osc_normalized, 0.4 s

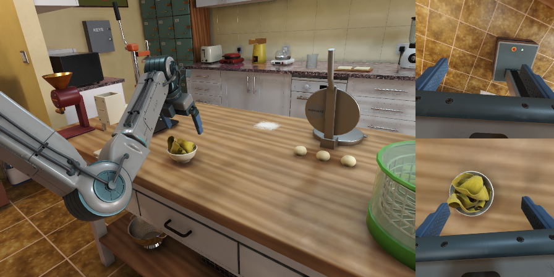R 605 -432 139, 40 -2 -92, -13 -99 -3, 110. L 451 378 336, 0 0 -100, 0 -100 0, 110. Camera -95 -826 427, 84 38 -38, 38 -92 -6

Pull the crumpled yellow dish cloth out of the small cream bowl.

[0.020, 0.155, 0.058, 0.177, 0.117, -0.110, -1.00, 0.000, 0.000, 0.000, 0.000, 0.000, 0.000, -1.00]
